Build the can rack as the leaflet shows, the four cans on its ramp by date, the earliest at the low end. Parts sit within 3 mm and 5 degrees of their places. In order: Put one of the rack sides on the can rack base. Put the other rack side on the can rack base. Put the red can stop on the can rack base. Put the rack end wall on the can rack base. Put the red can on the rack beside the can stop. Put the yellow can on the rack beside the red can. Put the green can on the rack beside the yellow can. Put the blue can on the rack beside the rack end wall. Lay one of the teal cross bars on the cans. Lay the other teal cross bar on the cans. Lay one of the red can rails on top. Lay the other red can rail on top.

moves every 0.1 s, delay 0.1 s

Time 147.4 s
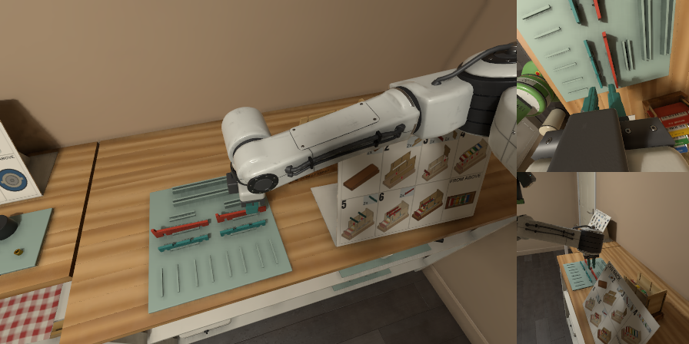C552 R490628322501600501478499598021e570545320

R494527494
R499514498500499501500
hold
hold
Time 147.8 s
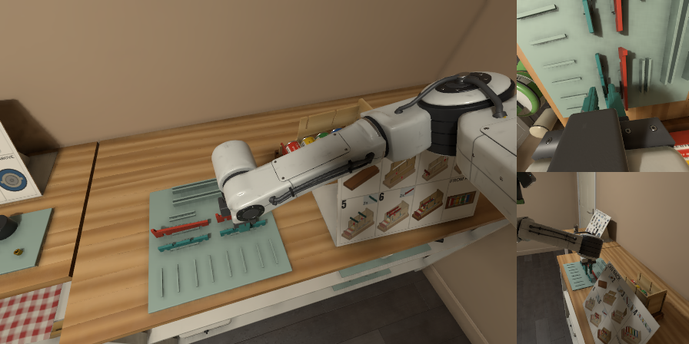C552 R487638320500600500473500596021e568550320

hold
R500500500
hold
R500500501
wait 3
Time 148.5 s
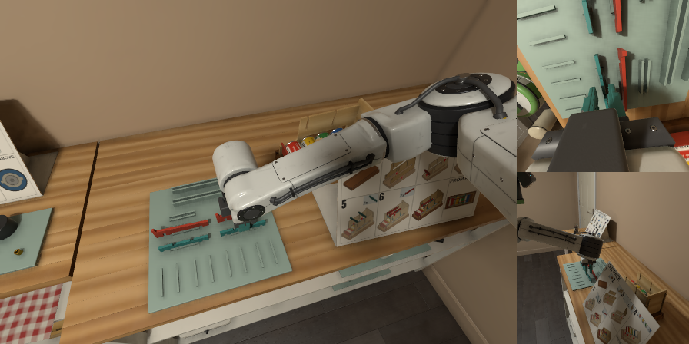C552 R487638320500600500473500596021e568550320

R501505500
R502510500
R502512500
R501512500
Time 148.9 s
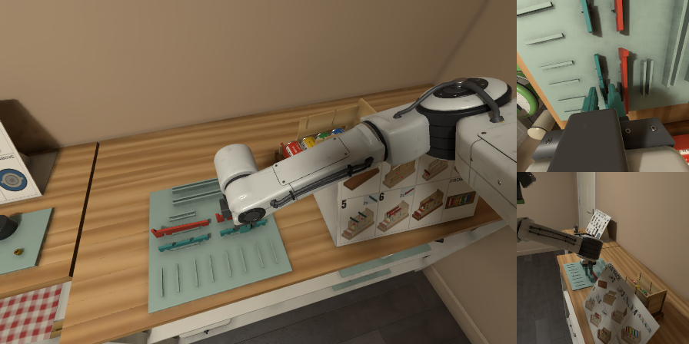C552 R488641320500600500473500596021e568552319

R500510500
R499507500
hold
R500501500
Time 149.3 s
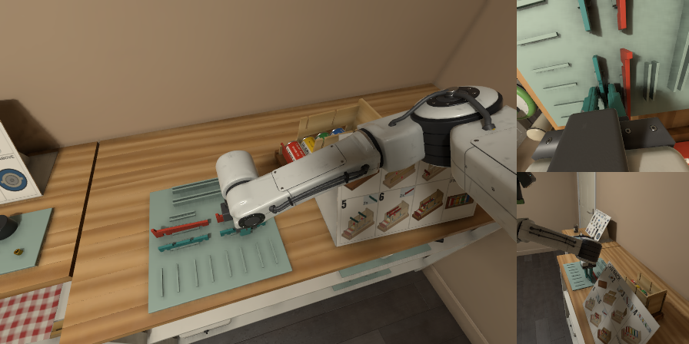C552 R488644320500600500473500596021e568554319

R500500500500500500478
hold
hold
hold
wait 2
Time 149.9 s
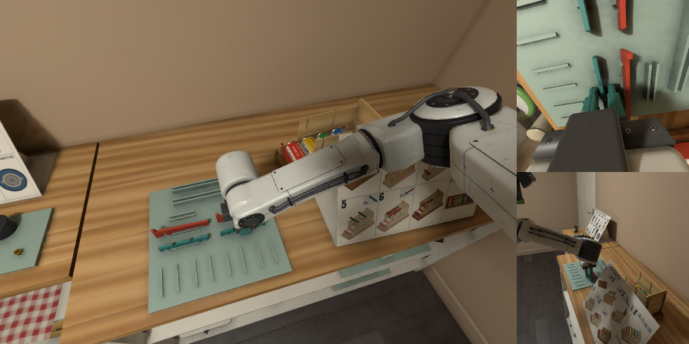C552 R488645320500600500473500596011e568554319

hold
hold
hold
hold
R501489500
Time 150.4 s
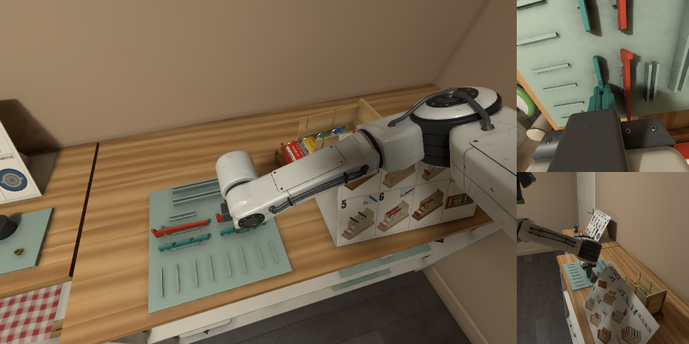C552 R488645320500600500473500596005e568554319

R502477502500499500500e504483504
R507464508500494500500e509471506
R514456516500488499500
R522456525500481499500
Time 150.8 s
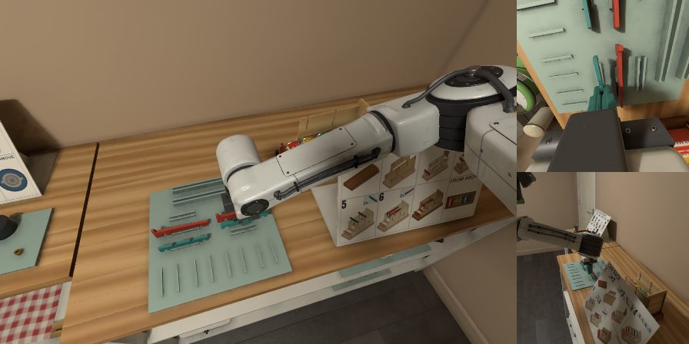C552 R491630324500600501464499593005e572543321

R526461531500476500500
R529467536499473500500
R531471538499472500500
R532475538500471500500
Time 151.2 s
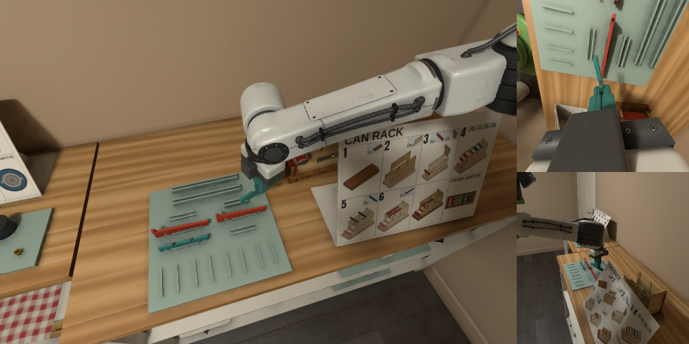C552 R503615339500600500432500573005e582530319

R532477537501471500500
R532480537500471499500e515481494
R532482538500471499500e511483495
R531483538500471500500e510488495
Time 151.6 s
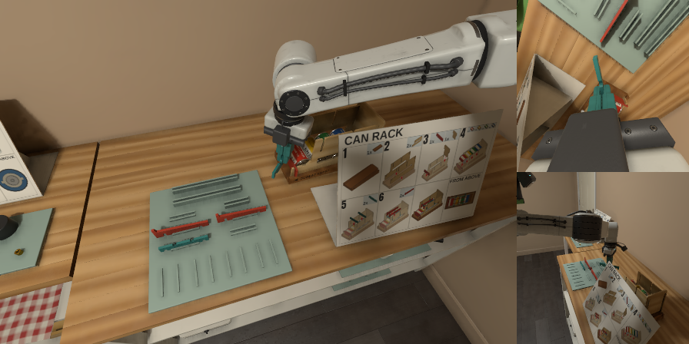C552 R517607356500600500407500537005e589522317

R531484537500472500500e508493496
R531485538501471500500e506496497
R532489537501471500500e503498499
R531495535500473499500
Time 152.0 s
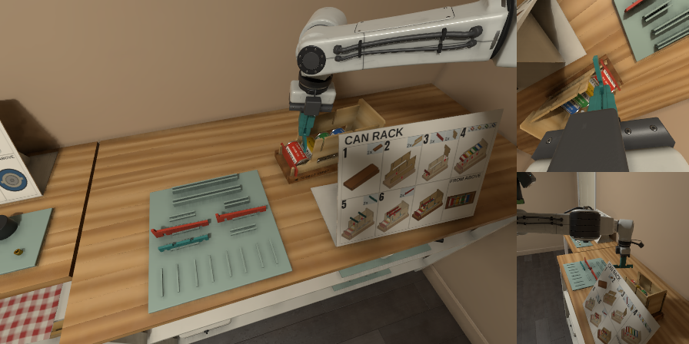C552 R531601372500600500400500495005e592520315

R526501532500476499500
R518510522500483500500
R510513512501490500500
R504509505
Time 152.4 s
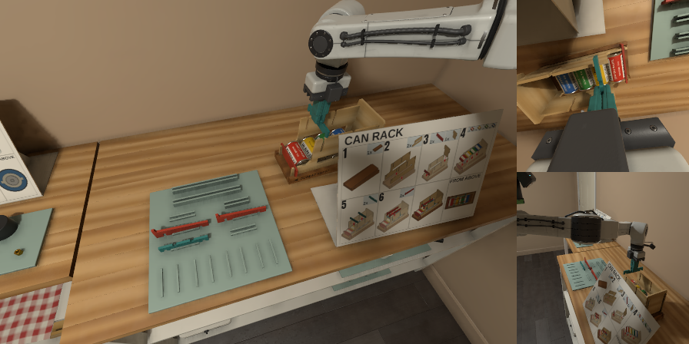C552 R539604382500600500405500469005e590525316

R501503501
R500500499500500500500
hold
R500500500
R499502501500499500500
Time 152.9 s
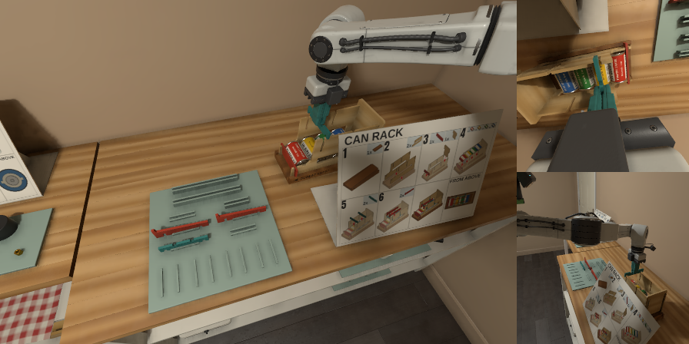C552 R539605382500600500405500468005e590525316

R498504501499499500500
R498505500
R499505500
R500506500
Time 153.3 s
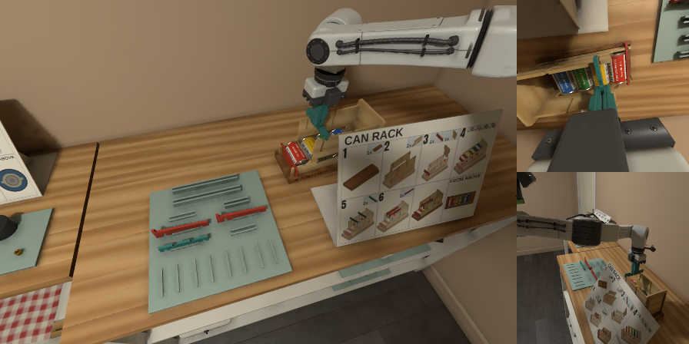C552 R539607383500600499405500468005e589527317

R500506500
R501506500
R501506500
R500510500e500503501
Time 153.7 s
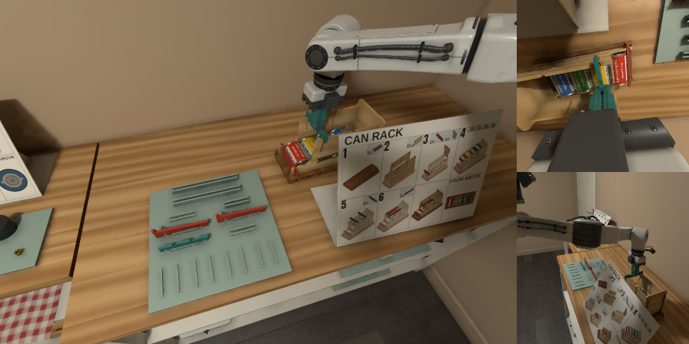C552 R539610383500600499405500468005e589529317

R500514499e497504501
R500515500
R500515500
R500517499
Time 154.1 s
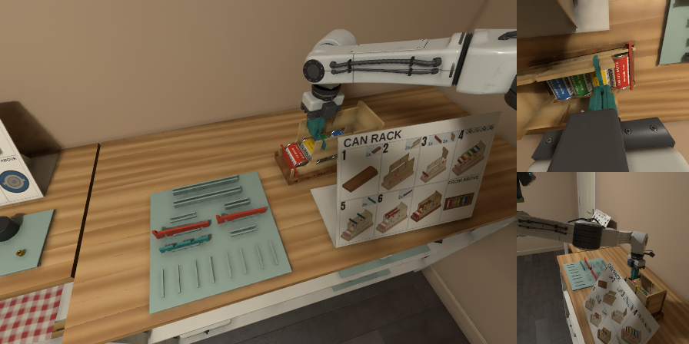C552 R539618383500600499405500468005e588533317

R500515500
R500512500
R500509499
R500505499
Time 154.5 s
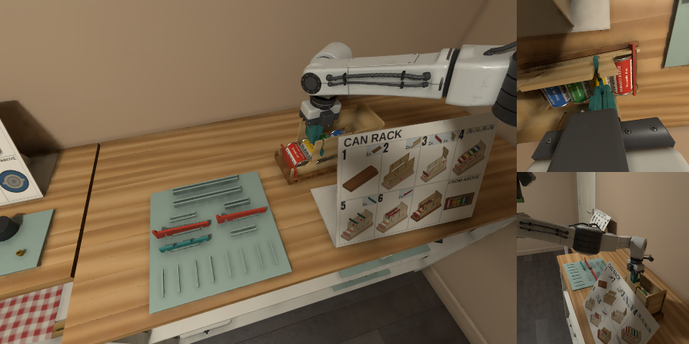C552 R539623383500600499405500468005e587537317

hold
hold
R500501500
R500500500500500500517
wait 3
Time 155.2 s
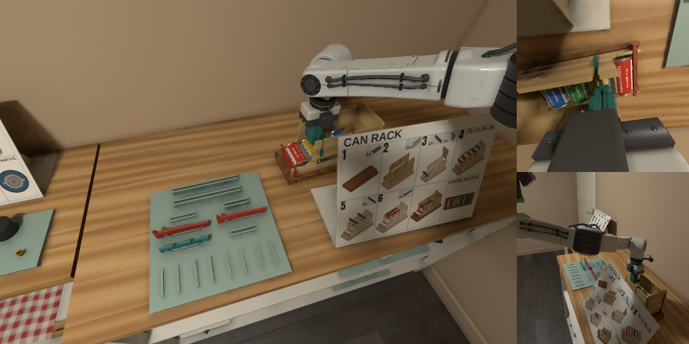C552 R539623383500600499405500468005e587537317

hold
hold
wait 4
R500499499
hold
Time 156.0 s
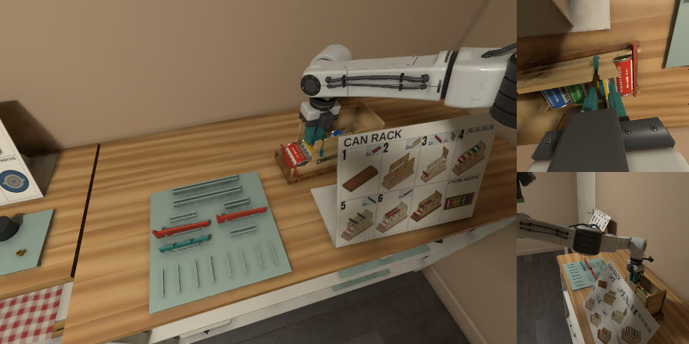C552 R539624383500600499405500468022e587537317

hold
hold
R500489500
R498476498500501501500
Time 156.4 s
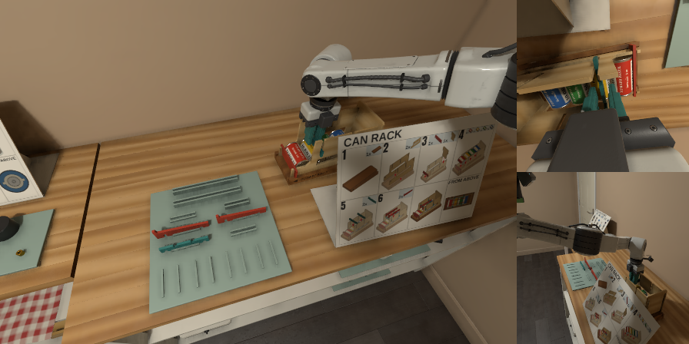C552 R539622382500600499405500468022e587536317

R491463492500505500500
R482458485500509500500e505471500
R471463476500515500500e500472501
R462474469500520500500e497482501
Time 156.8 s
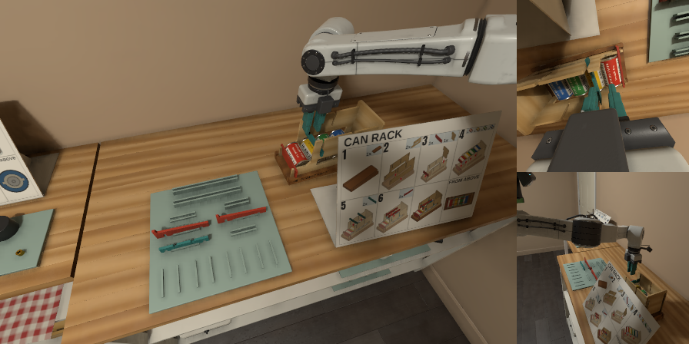C552 R531606376500600500402500481022e590525317

R456487465499523500500e489488504
R455497463499524500500
R455505462500524500500
R455509462500524500500e480505507
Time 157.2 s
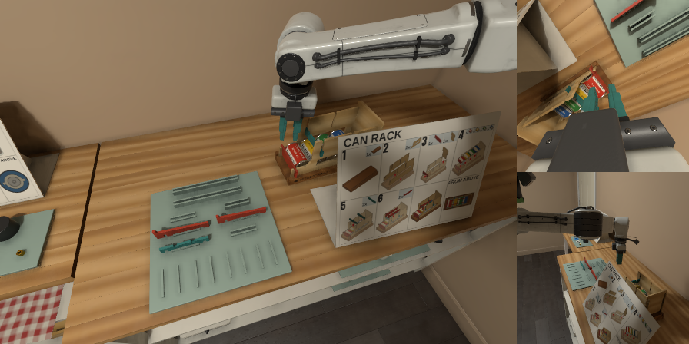C552 R512603361500600500401500516022e584523319

R455513463499523500500e474505508
R456515464500523500500
R457517464500523500500
R457517464500523501500
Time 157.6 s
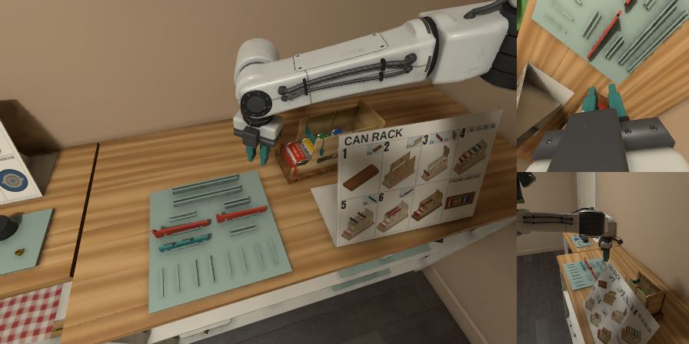C552 R493609345501600500413500549022e572526322

R457519464500523501500e466516505
R457520465500523500500e463517503
R457520465500523500500e461520501
R458522465500523500500e460521499
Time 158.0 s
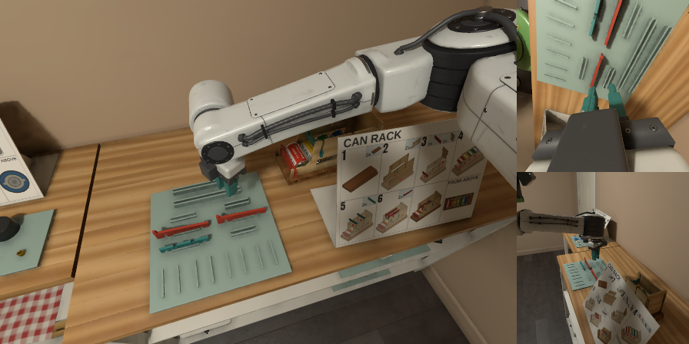C552 R474619329500600500434500575022e556536323

R459524466500522500500e460524496
R459525467500521501500e460523494
R462527469500520501500
R467529472500518500500
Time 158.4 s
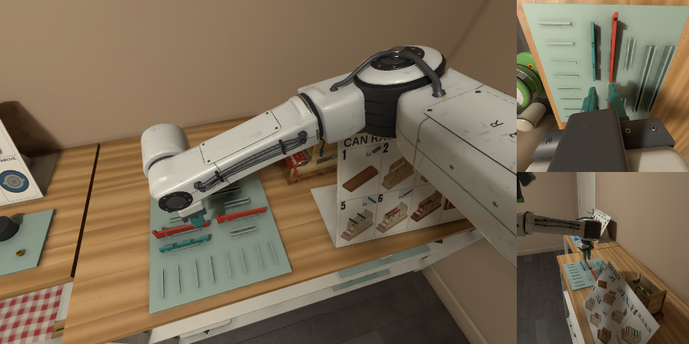C552 R456629315500600500461500592022e538545321

R477526481500512500500
R488521490500506500500
R496512496500503501500
hold
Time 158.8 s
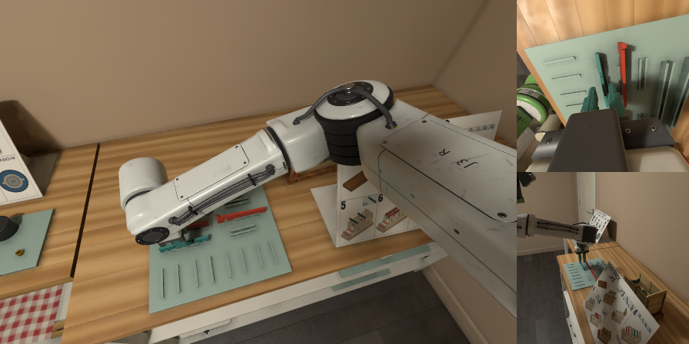C552 R450638309500600500473500596022e531553317

hold
hold
R500505500
R501510501
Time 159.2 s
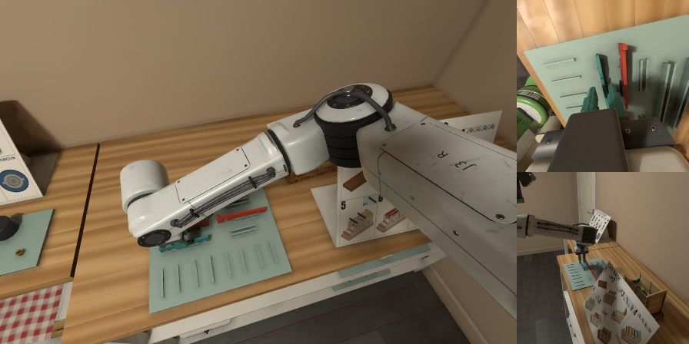C552 R450639309500600500473500596022e531553317

R501512501
R500512501
R500510500e497503498
R500507499
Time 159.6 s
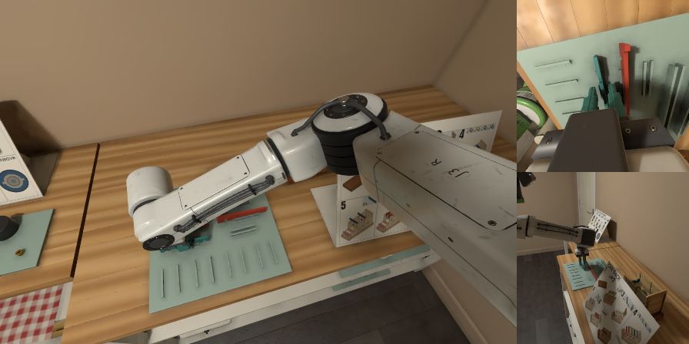C552 R450645310500600500473500596022e531556316

R500503500
hold
hold
R501500500500500500478
hold
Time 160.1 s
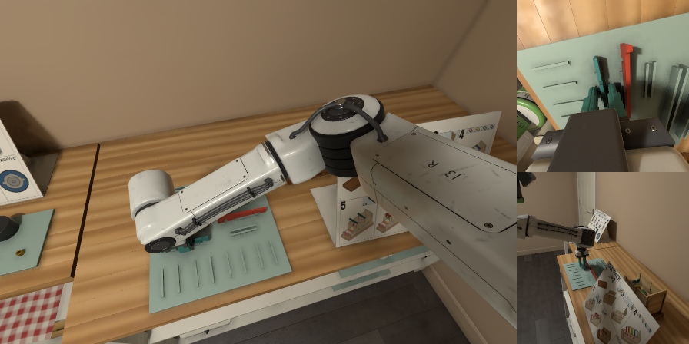C552 R450646310500600500473500596022e530556316

R500499499
hold
hold
R500500500
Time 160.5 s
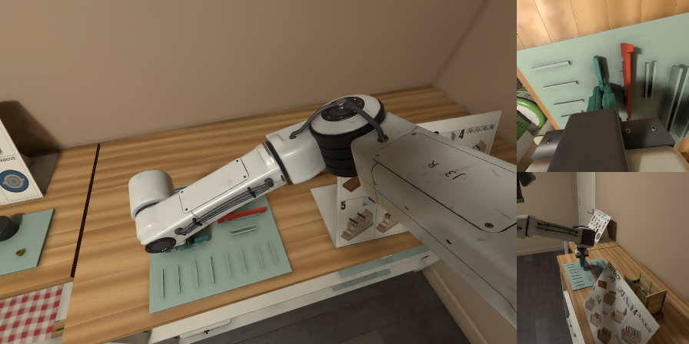C552 R450646310500600500473500596005e530556316

hold
hold
R501489500
R503475501500499500500
R510462507500496500500
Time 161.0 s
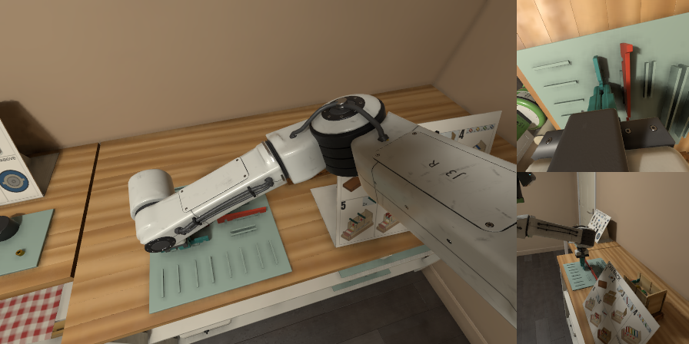C552 R450642310500600500473500596005e532554317

R519455515500492500500e522468513
R530456522500487499500e532466513
R538462527500484499500e539468511
R543469531499482500500e544472508
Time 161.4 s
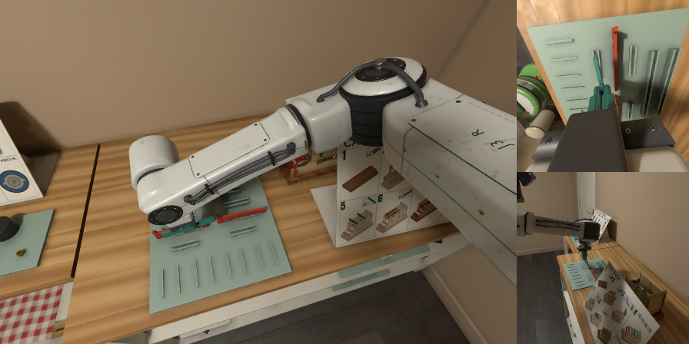C552 R460625317500600500459500591005e545541322

R545474533500481500500e546476504
R547478533500481500500e543478501
R547481534500481499500
R548483534500480499500
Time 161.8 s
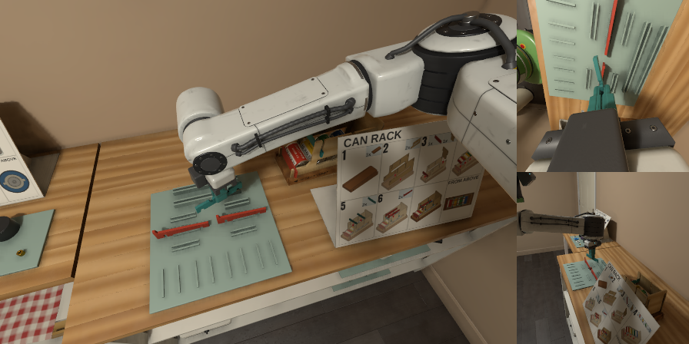C552 R480614331500600500435500576005e565531323

R548485534500479500500
R549487535500479500500
R549488536500480500500
R549488535500480500500e530484490
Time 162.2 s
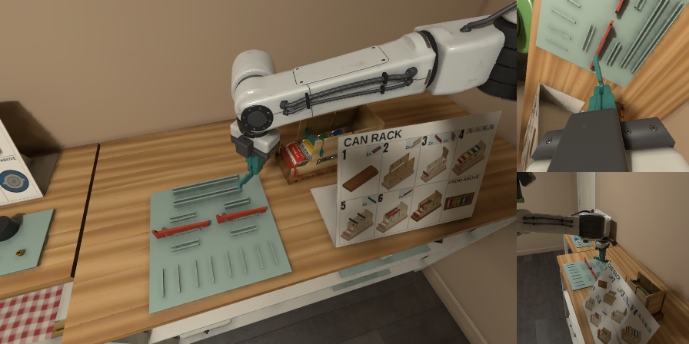C552 R501608346500600500415500553005e582526319

R549490535500479500500e526485490
R549490535501479499500e524491490
R550491535500479499500e522495490
R550491536500479500500e519498491
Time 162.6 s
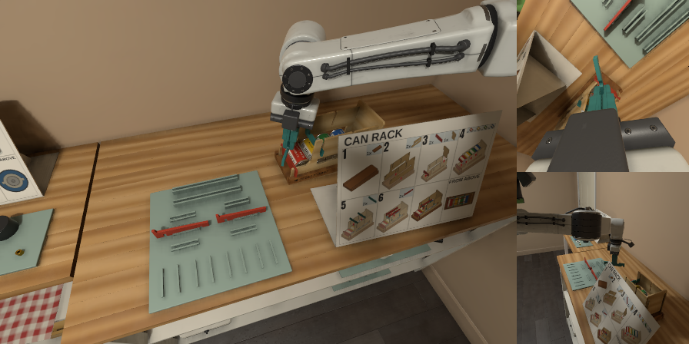C552 R522603362500600500403500524005e592522315

R550493536500479500500e515501493
R549495535501479500500e511502495
R549497535501479500500e508504496
R549501534500480500500e502508500
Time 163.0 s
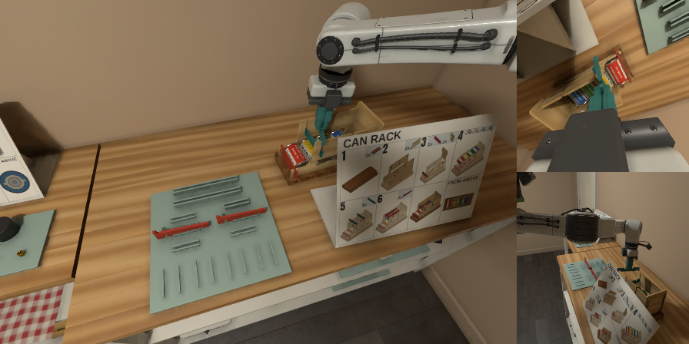C552 R544601377500600500400500493005e598523313

R545505532500481499500e497510502
R531511523501486499500e496512503
R518514513501492500500e497510502
R508509505501496500500
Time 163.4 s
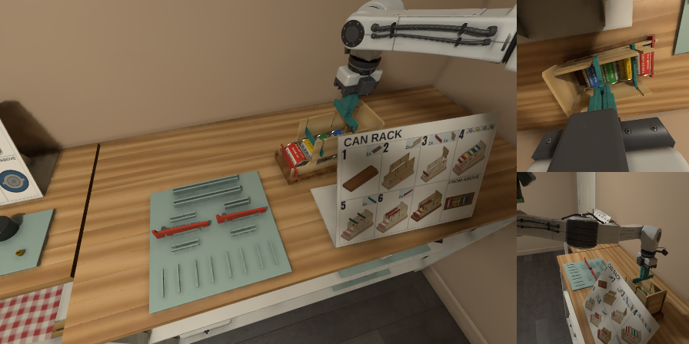C552 R560604389500600499405500470005e596527313

R502503501
hold
hold
hold
hold
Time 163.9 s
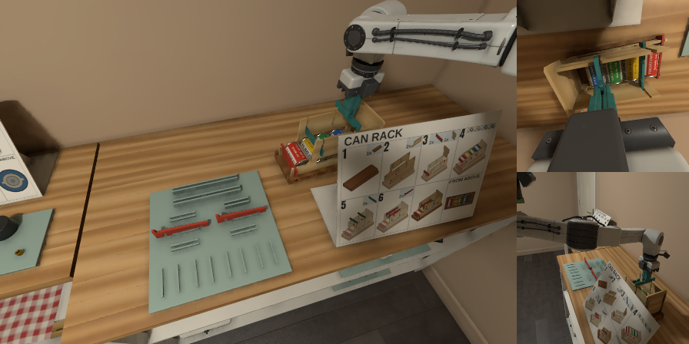C552 R561605390500600500405500468005e596527313

R499500500
hold
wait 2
R499502500
R499505501499500500500
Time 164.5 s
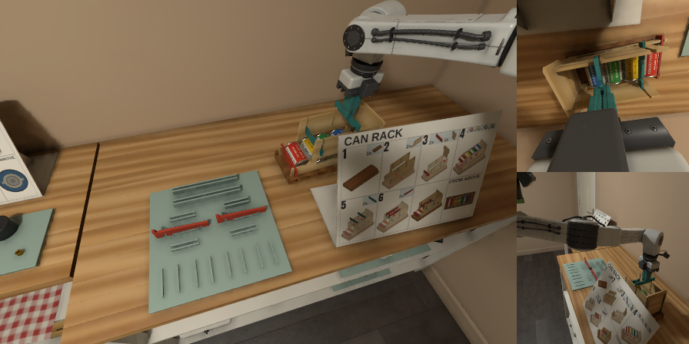C552 R561605390500600500405500468005e596527314

R499506501
R499505500
R500505499
R500506500
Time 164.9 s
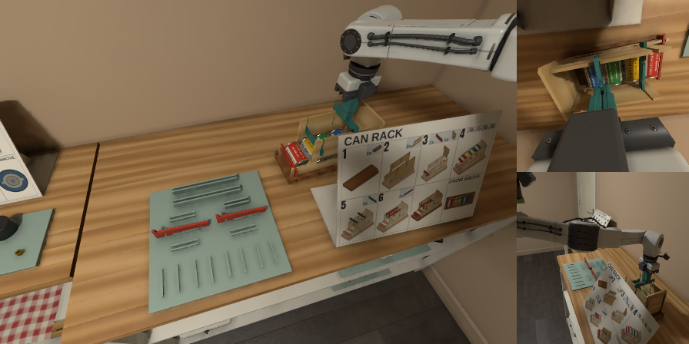C552 R561608390500600499405500468005e595529314

R500506500
R500507500
R500510500
R500514499
